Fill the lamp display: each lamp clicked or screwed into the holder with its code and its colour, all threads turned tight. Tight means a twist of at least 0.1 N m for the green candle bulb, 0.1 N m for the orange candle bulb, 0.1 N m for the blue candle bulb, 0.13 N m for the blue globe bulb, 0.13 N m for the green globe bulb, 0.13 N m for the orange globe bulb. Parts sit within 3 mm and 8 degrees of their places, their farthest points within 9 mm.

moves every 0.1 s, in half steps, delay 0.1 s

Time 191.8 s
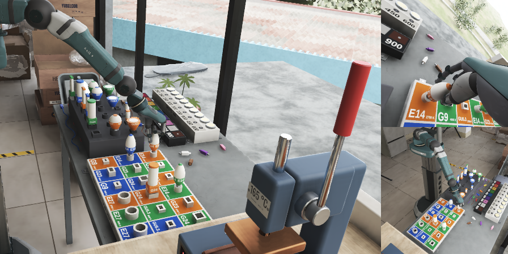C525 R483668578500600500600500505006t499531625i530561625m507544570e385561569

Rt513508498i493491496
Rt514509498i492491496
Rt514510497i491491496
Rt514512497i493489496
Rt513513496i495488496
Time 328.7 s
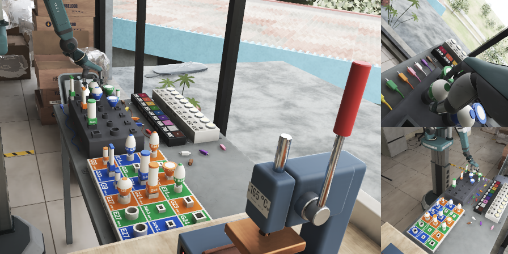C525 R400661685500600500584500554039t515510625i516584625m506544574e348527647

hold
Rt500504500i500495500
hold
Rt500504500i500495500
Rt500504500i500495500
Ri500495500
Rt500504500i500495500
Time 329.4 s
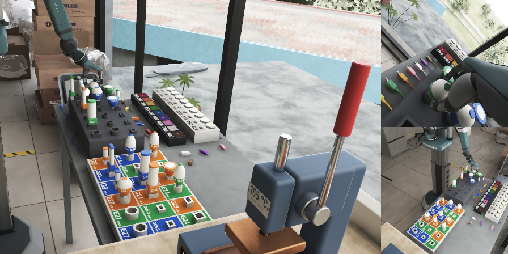C525 R400661685500600500584500554031t515515625i516577626m506544574e348527647

Rt500502500i500498500
Rt500507499i500493499m500500498
Rt501513498i501488498m500500497
Rt501514498i501486497m500500497
R499492498t501515498i502484497m500500497
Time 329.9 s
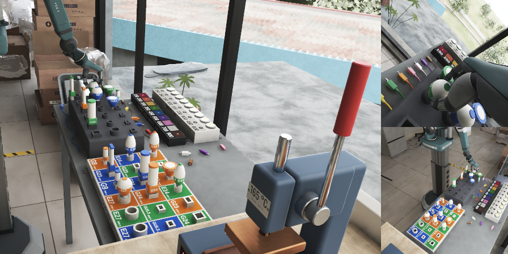C525 R400661685500600500584500554027t515517624i515575625m506544571e348527647

R499478498m500500497
R500454500i501485497m500500497
R500430500t501516497m500500497
R499414494
R498408485498502501500m500500497
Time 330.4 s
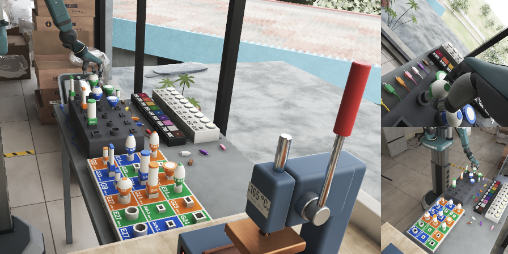C525 R400646684501600500584499554027t515517624i515574625m506544567e342516643

R499416473499504503500
R501430461501508502500m500500497
R501446449500510500500
R502460435500512500500
R504472420498514501500
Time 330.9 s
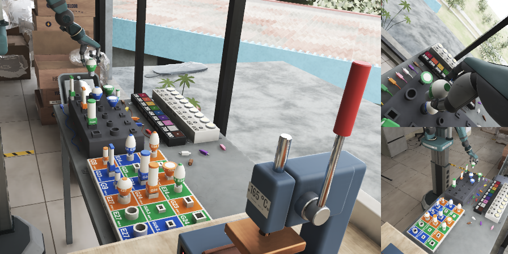C525 R400629673500600500588500547027t515517624i515574625m506544563e334502633

R504484404498518501500
R503494395500522500500t500515497i502485497m500501499
R502498393500522500500
R503500407498520501500
R504500429498514501500
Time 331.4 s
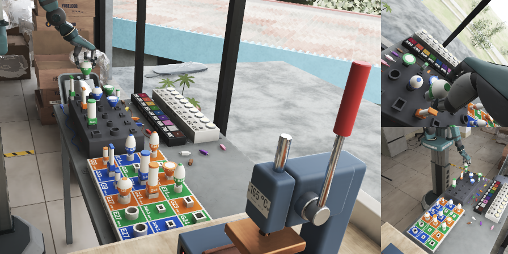C525 R400627647499600500595500530028t515517624i515574625m506545562e333497622

R502500455500508500500
R503500480500504500500
R501500493
hold
hold
hold
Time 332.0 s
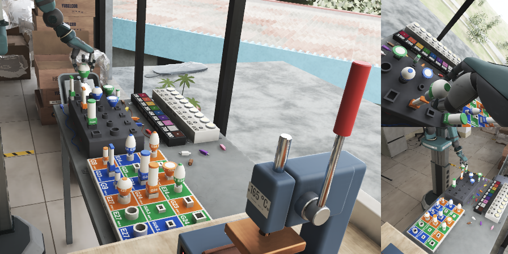C525 R401627642499600500597501526028t515517624i515574625m506545562e333497619

hold
B503500500
B509500500
B516500500
B523500500
B529500500
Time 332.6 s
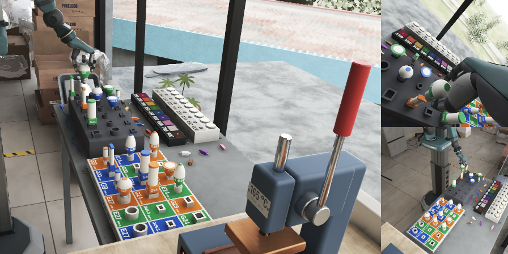C525 R402627639499600500596501526028t515517624i515574625m506545562e335497616

B535500500
B541500500
Rt499515498 B546500500
B550500501
B555500501
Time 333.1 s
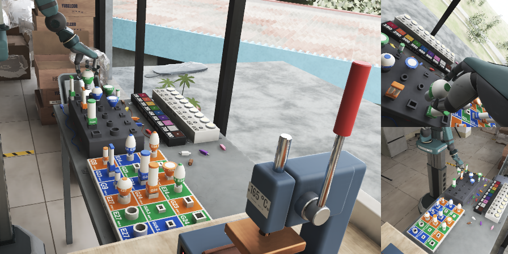C525 R412627618499600500596501526028t514517624i515574625m506545562e345497593

B560500501
B564500500
B567500500
B569500500
B571500501
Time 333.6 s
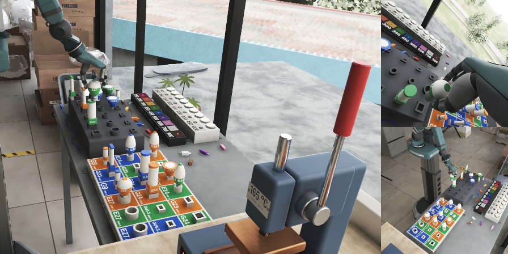C525 R426627587499600500596501526028t514517624i515574625m506545562e360497561

B572500501
B573500501
B574500500
B573500500
Rt502516497 B573500500
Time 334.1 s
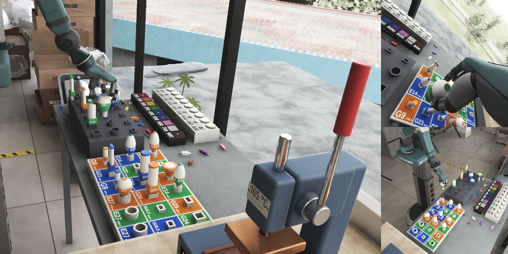C525 R442627552499600500596501527028t514517624i515574625m506545562e376497526

B571500501
B568500501
B565500501
B562500500
B558500500
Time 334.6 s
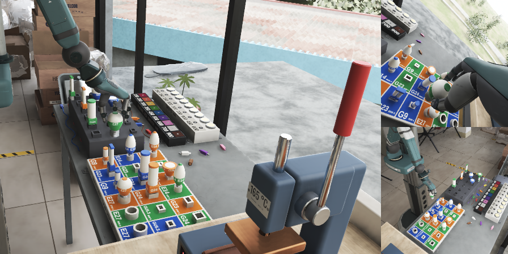C525 R458627518499600500596501527028t515517624i515574625m506545562e391497493

B555500500
B550500501
B544500501
B539500500
B533500500
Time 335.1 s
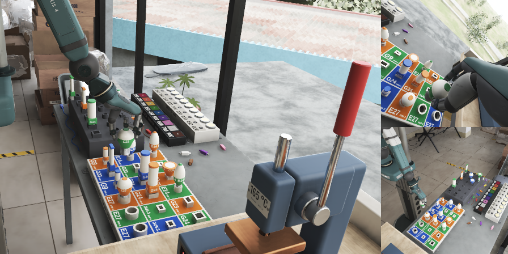C525 R469627494499600500596501527028t515517624i515574625m506545562e402497469

B527500500
B520500500
B514500500
B507500500
hold
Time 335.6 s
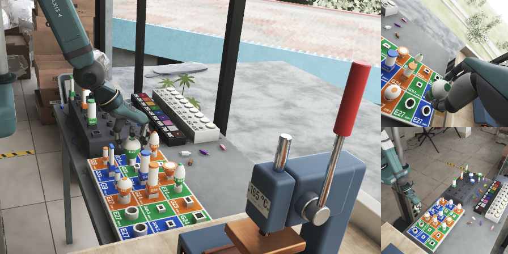C525 R474627483499600500596501527028t515517624i515574625m506545562e407497460

hold
R500524504
R503552505
R506582506500498500500
R508600510
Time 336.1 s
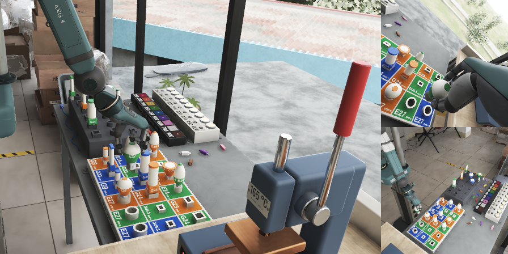C525 R474634484499600500596501527028t515517624i515574625m506545562e414504463

R502606508499498498500
R500600504
R500586500
R500570500
R498548501
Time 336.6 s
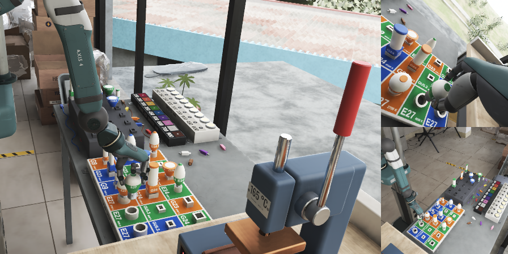C525 R475660485500600500596501529028t515517624i515574625m506545562e429524468

R497530499
R499514498
hold
hold
hold
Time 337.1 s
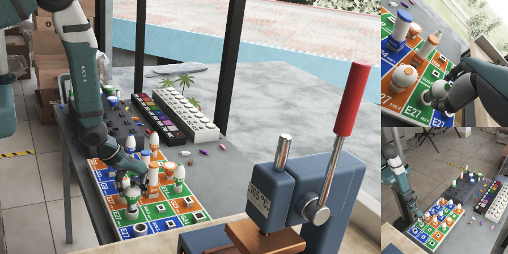C525 R475666485500600500596500529028t515517624i515574625m506545562e430527468

R500502500
R500506500
R500510500
R500510500
R499510498
R499510498
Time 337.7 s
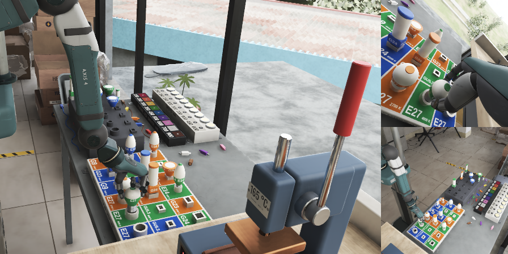C525 R475669485500600500596500529028t515517624i515574625m506545562e431530468

R500510500
R500510500
R500512500
R498512501
R500500500
